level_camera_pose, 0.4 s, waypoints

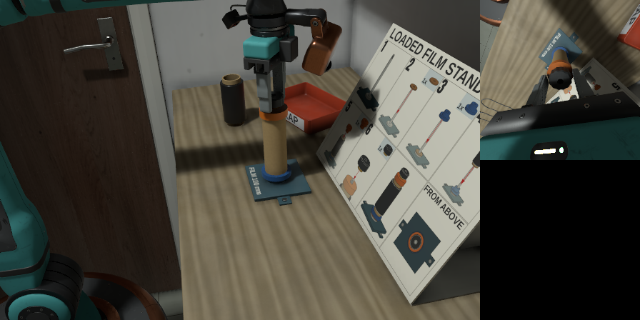R 31 351 768, 0 100 0, 47 0 88, 48. Camera 1391, -4 53 85, 100 8 0
R508588442500600500547500588048

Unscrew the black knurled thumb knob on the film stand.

R508588442500600500600500505048
